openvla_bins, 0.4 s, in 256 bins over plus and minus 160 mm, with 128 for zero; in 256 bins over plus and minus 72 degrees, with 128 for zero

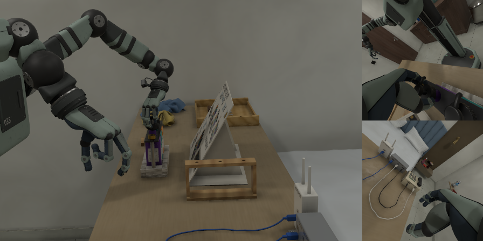R -136 83 865, 4 96 26, 95 4 -30, 55, tips 12 6 104, 20 73 105, 5 73 106, -8 34 56. L -102 11 1647, 6 97 24, 41 -24 88, 28, tips 12 -18 104, 20 -58 105, 5 -60 105, -8 -36 47. Base. Camera 603, -5 -97 -26

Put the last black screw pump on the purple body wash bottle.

128 128 128 128 128 128 174 128 128 128 128 128 128 128 128 128 128 128 128 128 135 130 128 128 128 41 128 128 128 128 128 128 128 128 128 128 128 128 128 128 128
